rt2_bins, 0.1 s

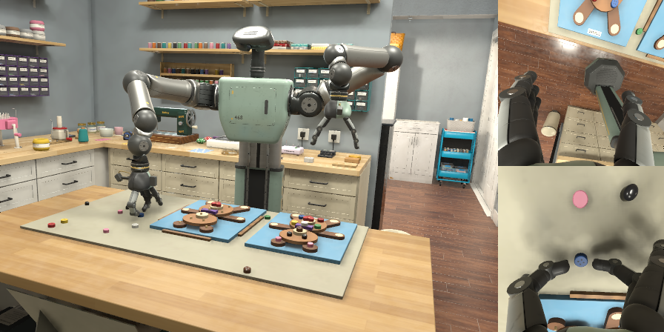R 612 -270 880, 1 1 -100, -100 4 -1, 31, tips 0 -26 129, 23 102 129, 0 24 130, -23 102 129. L 373 351 1133, 0 0 -100, 0 -100 0, 126, tips 0 76 145, 23 -74 147, 0 -74 147, -23 -74 147. Base. Camera 1864 349 1324, -96 -20 -19, -21 98 4

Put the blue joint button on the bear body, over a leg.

0 128 128 126 128 128 128 191 128 128 128 128 128 128 128 128 128 128 128 128 128 128 128 128 128 128 0 128 128 128 128 128 128 128 128 128 128 128 128 128 128 128
